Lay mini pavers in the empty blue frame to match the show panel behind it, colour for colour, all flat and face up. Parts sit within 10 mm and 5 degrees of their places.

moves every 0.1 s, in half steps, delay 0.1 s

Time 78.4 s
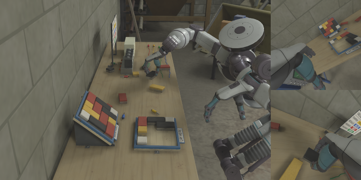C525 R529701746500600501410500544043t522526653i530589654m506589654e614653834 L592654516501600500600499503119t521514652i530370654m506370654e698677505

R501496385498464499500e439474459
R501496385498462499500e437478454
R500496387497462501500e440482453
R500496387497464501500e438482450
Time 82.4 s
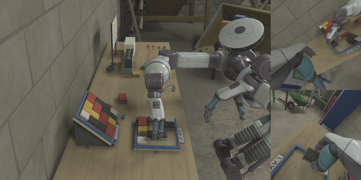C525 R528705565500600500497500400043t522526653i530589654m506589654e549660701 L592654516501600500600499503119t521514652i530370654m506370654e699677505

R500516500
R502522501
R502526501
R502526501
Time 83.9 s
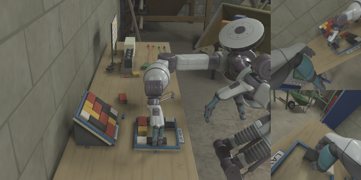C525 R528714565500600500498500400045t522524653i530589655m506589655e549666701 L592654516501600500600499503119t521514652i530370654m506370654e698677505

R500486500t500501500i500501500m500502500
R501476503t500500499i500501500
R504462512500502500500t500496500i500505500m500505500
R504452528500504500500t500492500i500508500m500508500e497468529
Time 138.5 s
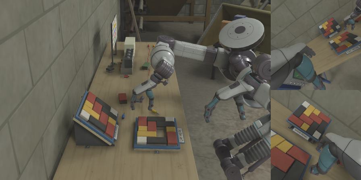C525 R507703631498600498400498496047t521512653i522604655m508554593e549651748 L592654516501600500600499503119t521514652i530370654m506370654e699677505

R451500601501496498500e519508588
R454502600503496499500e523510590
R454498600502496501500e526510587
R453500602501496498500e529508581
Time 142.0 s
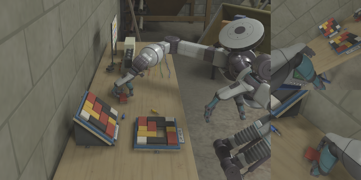C525 R480720689500600500401500487025t524525635i525587635m508554592e565664792 L592654516501600500600499503119t521514652i530370654m506370654e698678505

Rm500500496
Rt501514495i502485495m500500496
Rm500500496
Rm500500496
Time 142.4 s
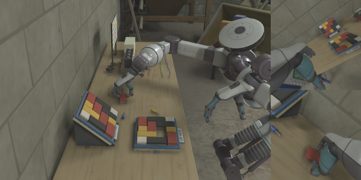C525 R480720689500600500401500487024t524526635i525587636m508554587e565664792 L592654516501600500600499503119t521514652i530370654m506370654e698678505

Rm500500496
hold
Rm500500496
R498500499
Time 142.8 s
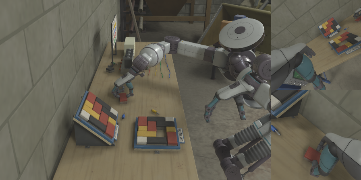C525 R480720689500600500401500487025t524525635i525587636m508554582e565664793 L592654516501600500600499503119t521514652i530370654m506370654e698678505

R498488499
R500472500m500502499
R502446496
R506428490e498464490
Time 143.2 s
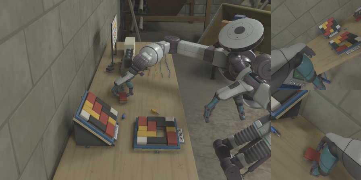C525 R480717689500600500401500487025t524525635i525586636m508555579e565664792 L592654516501600500600499503119t521514652i530370654m506370654e698678505

R520424463499502502500e491460479
R535438432500504500500e480462459
R547464405500504500500e471472445
R552484396500504500500e467478434
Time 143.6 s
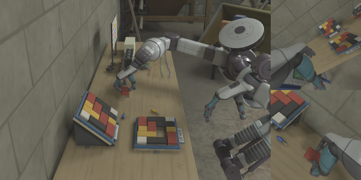C525 R485704680500600500401500488026t524525635i525586636m508556579e564657788 L592654516501600500600499503119t521514652i530370654m506370654e698677505

R555496395500504500500e466484427
R553494394500504500500e465484418
R555496395500504500500e468486417
R555496395500504500500e470484411
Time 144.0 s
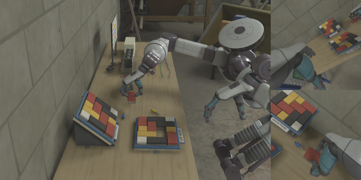C525 R496704658500600500400500492026t524525635i525586636m508556579e557653774 L592654516501600500600499503119t521514652i530370654m506370654e698678505

R555496395500504500500e473488410
R555498395501504498500e475488405
R555496395e479486400
R555496395500504500500e482490397
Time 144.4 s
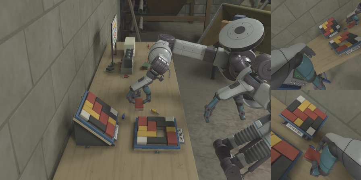C525 R507704637500600500400500495026t524525635i525586636m508556579e551651755 L592654516501600500600499503119t521514652i530370654m506370654e698677505

R555494395e487490397
R555496395500504500500e491492397
R554496397500504500500e496492390
R555496395499504502500e501492394
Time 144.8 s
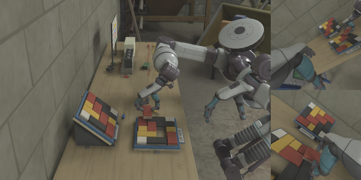C525 R518704615500600500400500498026t524525635i525586636m508556579e548649734 L592654516501600500600499503119t521514652i530370654m506370654e698678505

R554500397500504500500e506496394
R553502401500504500500e511496392
R545502413500504500500e514496406
R539506428e514500421
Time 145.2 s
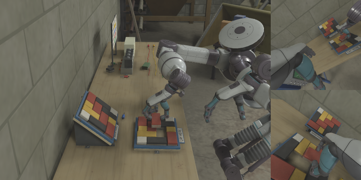C525 R529704594500600501400500500025t524525635i525586636m508556579e549648711 L592654516501600500600499503119t521514652i530370654m506370654e698677505

R528508449497502501500
R519506465
R510504482
R502498494500500500500
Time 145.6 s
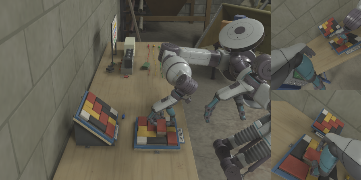C525 R534707584500600500400500502026t524525635i525586636m508556579e551649699 L592654516501600500600499503119t521514652i530370654m506370654e698678505

R499496502
hold
hold
hold
R503502503497500503500
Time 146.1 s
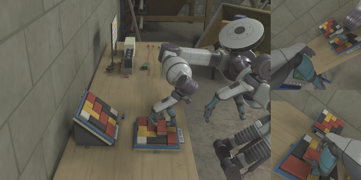C525 R534707583500600500400500502026t524525635i525586636m508556579e551649698 L592654516501600500600499503119t521514652i530370654m506370654e698678505

R505510504496500505500
R503516503
R501516503
R500518500
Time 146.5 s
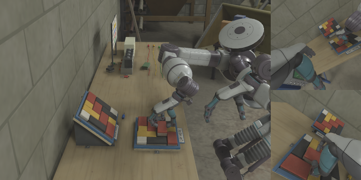C525 R535709584498600498400498502026t524525635i525586636m508556579e551651699 L592654516501600500600499503119t521514652i530370654m506370654e698678505

R500520500e499510497
R500520500e499508497
R502516501e498506504
R502510501e498506504
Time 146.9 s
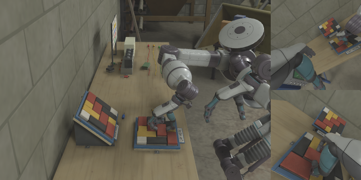C525 R534714584498600498400498502026t524525635i525586636m508556579e550654699 L592655516501600500600499503119t521514652i530370654m506370654e698678505

Re501498498
hold
hold
R500500500t499510496i502489495
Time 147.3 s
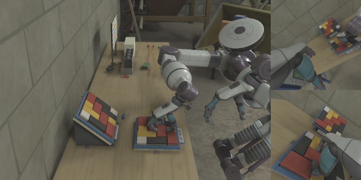C525 R534715584498600498400498502025t524526635i525587636m508556579e550654699 L592654516501600500600499503119t521514652i530370654m506370654e698678505

Rt500503499i501496499
R500498500t500499500i500501500
hold
Rt500497500i499505500m500499503
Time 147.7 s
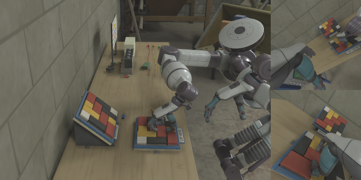C525 R534715584498600498400498502024t524526635i525586636m508556579e550654699 L592654516501600500600499503119t521514652i530370654m506370654e698678505

Rt500495502i499507499m500499507
Rt497493508i498509505m500500507
Rt496492513i498508510m500500508
Rt497488516i497510516m500500507
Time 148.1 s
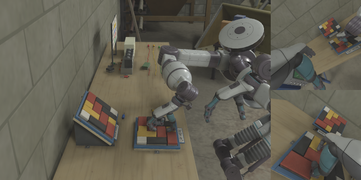C525 R534715584498600498400498502031t524523637i524593637m508555585e550654699 L592654516501600500600499503119t521514652i530370654m506370654e698678505

Rt497485513i498509513m500499505
Rt496480508i500506507m500500503
Rt495476503i500509503
Rt496474501i500508502m500500501
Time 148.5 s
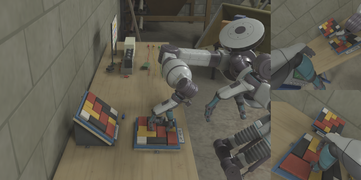C525 R534711584498600497400498503032t525527652i521604654m508554592e550653700 L593654517500600500600500503119t521514652i530370654m506370654e698678505

Rt497471499i500511501
Rt500467498i500512500
Rt498463498i500507499
R510532498t499461497
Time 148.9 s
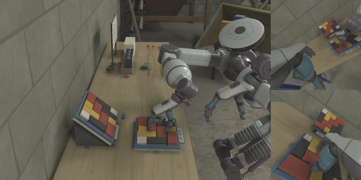C525 R533711584497600497400497503036t524525651i522609656m508554593e550652700 L592654516501600500600499503119t521514652i530370654m506370654e698678505

R512530496t500461497i500504499
R515526495t497464497i500498500
R518516494t497466497
R518502494t499469498i499498500
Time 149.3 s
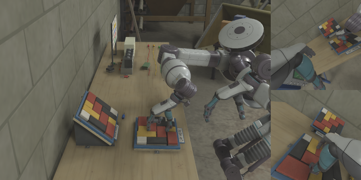C525 R532711585497600497400497503043t526520651i522613655m508554593e550652700 L592654516501600500600499503119t521514652i530370654m506370654e698678505

R519474497t498471498i499497500e504478500
R517446505t503472498e505462509
R502424531t498499501
R492428562t497509503e498456562
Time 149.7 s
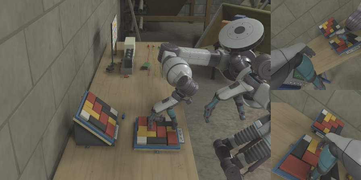C525 R535706584498600498400498502069t525493650i521610655m508554593e551648700 L592654516501600500600499503119t521514652i530370654m506370654e699677505

R484446591501500498500t496512503e501436590
R482468610t498509502e502442609
R485480617t499506501e500468613
R487484618502500496500e500490613
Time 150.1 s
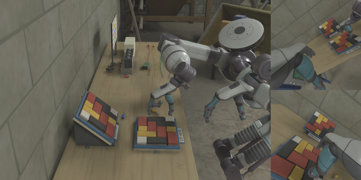C525 R532694601498600498400498502058t522504653i521610655m508554593e551637717 L592654516501600500600499503119t521514652i530370654m506370654e698677505

R483486617e503500616
R482486616503500497500e509500612
R484486615e515498613
R486484611e521496604
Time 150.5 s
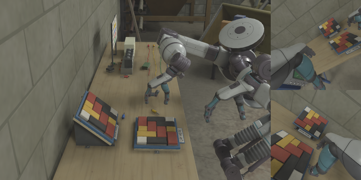C525 R529691625499600498400499502055t521507653i521610655m508554593e552636741 L592654516501600500600499503119t521514652i530370654m506370654e699677505

R488486597
R489490582
R492494562503500497500
R493496543
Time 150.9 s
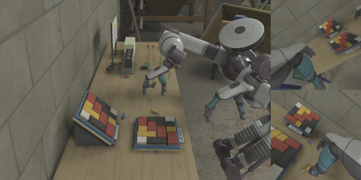C525 R527688646499600499400499502055t521507653i521610655m508554593e556637761 L592654516501600500600499503119t521514652i530370654m506370654e699677505

R498498521
hold
R500500500
hold
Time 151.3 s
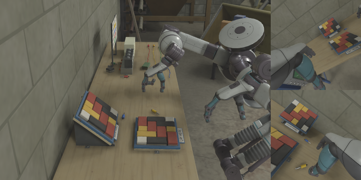C525 R526688652500600500400500502055t521507653i521610655m508554593e558638767 L592654516501600500600499503119t521514652i530370654m506370654e699677505

hold
hold
hold
hold
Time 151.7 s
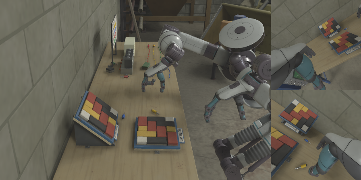C525 R526688652500600500400500502055t521507653i521610655m508554593e558638767 L592654516501600500600499503119t521514652i530370654m506370654e698677505

hold
hold
hold
hold
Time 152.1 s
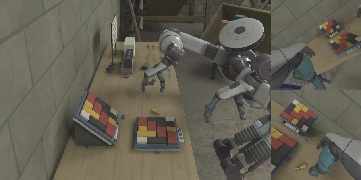C525 R526688652500600500400500502055t521507653i521610655m508554593e558638767 L592654516501600500600499503119t521514652i530370654m506370654e698677505

done
